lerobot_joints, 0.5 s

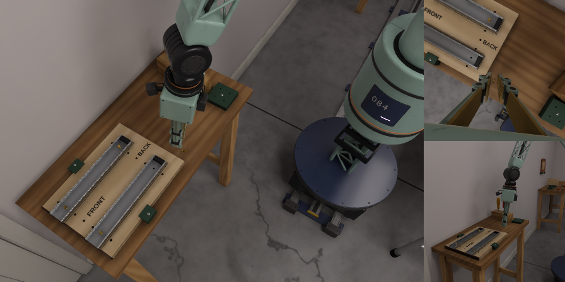R joints 29 43 113 -2 15 30, 694 -365 72, 12 -8 -99, -84 -54 -6, 17. Torso joints 147. Base. Camera 973 46 907, -35 -35 -87, -70 71 0
{"j1.pos": 28.6, "j2.pos": 43.1, "j3.pos": 113.0, "j4.pos": -1.7, "j5.pos": 15.5, "j6.pos": 30.3, "grip.pos": 10, "t1.pos": 147.2, "forward.pos": 0.0, "left.pos": 0.0, "turn_left.pos": 0.0}

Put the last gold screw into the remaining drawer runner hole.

{"j1.pos": 28.4, "j2.pos": 43.9, "j3.pos": 113.4, "j4.pos": -4.2, "j5.pos": 13.7, "j6.pos": 35.1, "grip.pos": 10, "t1.pos": 147.2, "forward.pos": 0.0, "left.pos": -0.1, "turn_left.pos": 0.0}
